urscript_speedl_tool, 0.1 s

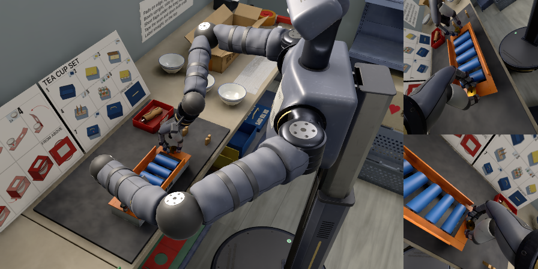R -66 975 981, 18 98 -9, -89 20 41, 20, tips 13 30 124, 24 63 125, 6 67 126, -10 43 56, -22 41 51. L -194 976 746, -6 98 -20, -27 -21 -94, 19, tips 19 -28 124, 24 -62 125, 6 -62 125, -10 -43 56, -22 -42 51. Base. Camera 1055, 2 68 74, 100 -3 0

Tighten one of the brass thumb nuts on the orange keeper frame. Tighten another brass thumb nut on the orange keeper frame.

speedl(in_tool([0.000, 0.000, 0.000, -0.03, 0.31, 1.54]), a=5) # right
rq_move(250) # right
set_thumb([0.000, 0.000, 0.000]) # right
set_index([0.000, 0.000, 0.000]) # right
set_middle([0.000, 0.000, 0.000]) # right
set_ring([0.000, 0.000, 0.000]) # right
set_little([0.000, 0.000, 0.000]) # right
speedl(in_tool([0.002, -0.001, -0.004, 0.05, -0.33, 1.56]), a=5) # left
rq_move(248) # left
set_thumb([0.000, 0.000, 0.000]) # left
set_index([0.000, 0.000, 0.000]) # left
set_middle([0.000, 0.000, 0.000]) # left
set_ring([0.000, 0.000, 0.000]) # left
set_little([0.000, 0.000, 0.000]) # left
set_base([0.000, 0.000, 0.00])
